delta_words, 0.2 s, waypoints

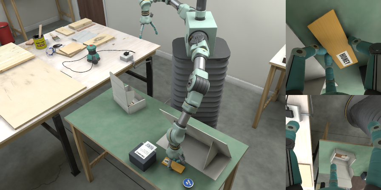R -11 856 1890, 0 100 0, 45 0 -89, 142, tips 0 -82 147, 71 41 147, -71 41 147. L 126 1220 901, 0 100 0, -57 0 -82, 39, tips 0 41 146, 11 -18 140, -9 -19 140. Base. Camera 1236, -3 62 79, 100 4 0

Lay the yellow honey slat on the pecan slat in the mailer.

R right 0t500500500i500500500m500500500 L up 35 near 1 tipaway 0 close 15t500464485i497525493m499527493 B500500500
